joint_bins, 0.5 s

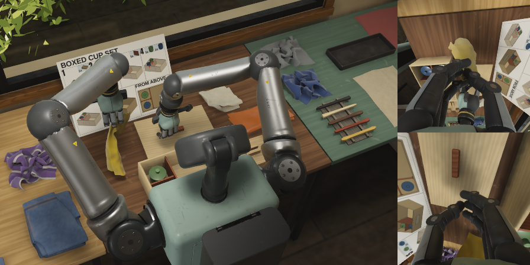R joints 112 21 -113 103 -67 4 -14, 556 -70 95, 21 3 -98, -97 -11 -21, 0, tips 0 -7 145, 23 2 146, 0 8 148, -23 2 146. L joints 139 20 -124 98 -69 43 -26, 526 122 272, 0 -1 -100, 99 -14 1, 0, tips 0 8 145, 23 4 144, 0 -9 149, -23 4 145. Torso joints 614. Base. Camera -522 378 1554, 55 -30 -78, -42 -91 5

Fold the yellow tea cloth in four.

128 128 128 128 128 128 128 0 128 128 128 128 128 128 128 128 128 128 128 128 130 126 124 127 132 129 99 1 128 128 128 128 128 128 128 128 128 128 128 128 128 128 128 128
